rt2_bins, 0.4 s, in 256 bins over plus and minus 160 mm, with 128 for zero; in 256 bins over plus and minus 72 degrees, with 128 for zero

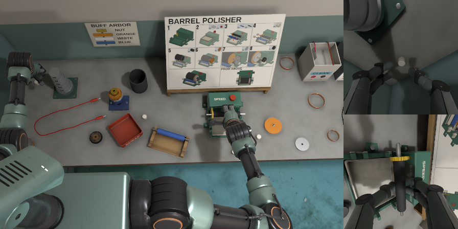R 467 -476 61, 62 0 -79, 79 0 62, 16, tips 0 -18 145, 12 15 147, -12 15 147. L 658 338 53, 22 22 -95, -71 70 0, 31, tips 0 25 146, 12 -24 147, -12 -24 147. Base. Camera 2 -253 1256, 37 0 -93, -2 -100 -1

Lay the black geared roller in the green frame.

0 128 128 114 128 128 128 253 128 128 128 128 128 128 128 128 128 128 128 128 128 128 128 191 128 128 128 128 128 128 128 128 128 128 128 128
